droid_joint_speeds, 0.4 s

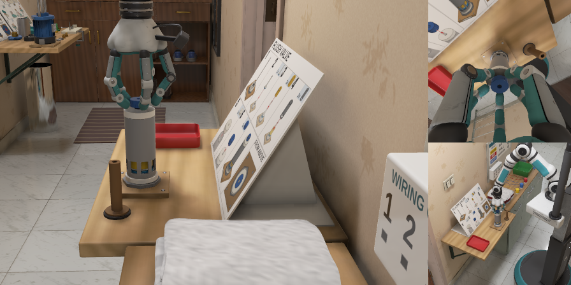R joints -26 40 118 0 22 -169, 462 193 922, 0 0 -100, -97 -26 0, 42, tips 0 -29 146, 28 -9 147, 17 24 146, -17 24 147, -28 -9 146. Torso joints 823. Camera 758 -690 1157, -16 93 -33, 98 18 2

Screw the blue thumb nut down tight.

[0.00, 0.00, 0.00, 0.00, 0.01, 0.10, 0.79, 0.000, 0.012, -0.001, -0.014, 0.004, 0.001, -0.008, -0.008, 0.000, 0.008, -0.010, 0.000, 0.016, 0.003, 0.000, 0.000]
